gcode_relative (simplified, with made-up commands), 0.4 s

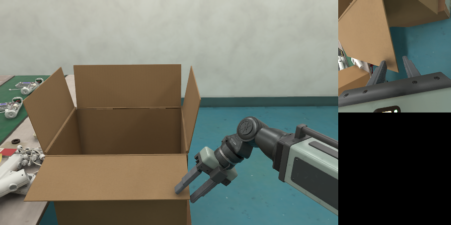R 205 -613 879, 56 -34 -76, -71 28 -64, 47. Camera 592 -26 1446, -45 -79 -41, -87 50 -1

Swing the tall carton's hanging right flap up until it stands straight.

G91 G1 X7.2 Y-0.8 Z-1.7 A0.4 B0.7 C0.0 S38.6
